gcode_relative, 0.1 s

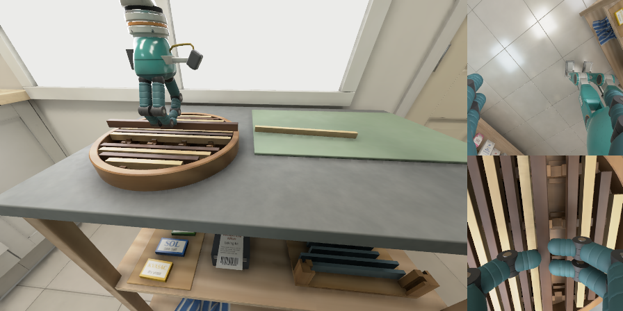R 488 -198 75, -1 0 -100, -63 78 0, 6, tips 0 -13 129, 12 11 130, -12 11 130. L 321 403 312, 0 -1 -100, 0 -100 1, 126, tips 0 75 145, 12 -74 147, -12 -74 147. Base. Head -46 33. Camera 171 -64 196, 59 -61 -54, -72 -70 0

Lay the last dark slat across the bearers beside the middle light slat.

T1 G91 G1 X4.3 Y3.1 Z-1.9 A0.0 B0.0 C0.0 S0.1
